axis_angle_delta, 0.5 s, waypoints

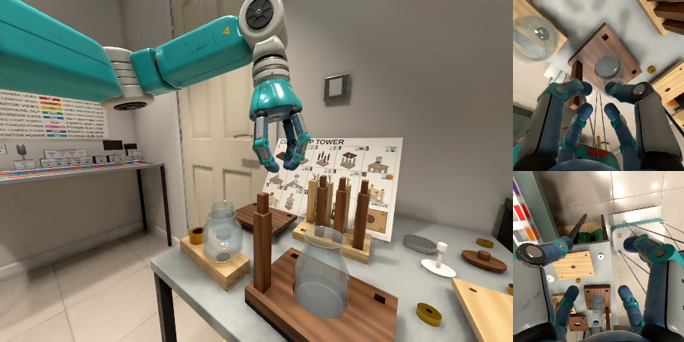R 312 -320 329, 1 1 -100, -57 82 0, 78, tips 0 -46 123, 45 0 123, 0 46 123, -46 0 123. L 407 182 219, -3 -17 -98, 100 -9 -2, 25, tips 0 19 123, 19 0 123, 0 -19 123, -19 0 123. Base. Head 35 10. Camera 154 54 257, 81 57 -18, 57 -82 0

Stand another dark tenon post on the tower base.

right position: 0.0 0.0 0.0; gripper: 7.8; thumb: 0.0 -0.1 0.0; index: 0.0 0.0 0.0; middle: 0.0 0.0 0.0; ring: 0.0 0.0 0.0
left position: 16.0 -1.7 2.8; rotation: -0.28 0.63 0.73 5.1; gripper: 2.5; index: 0.0 0.0 0.0; middle: 0.0 -0.1 0.0; ring: 0.0 0.0 0.0
base: 0.0 0.0 0.0
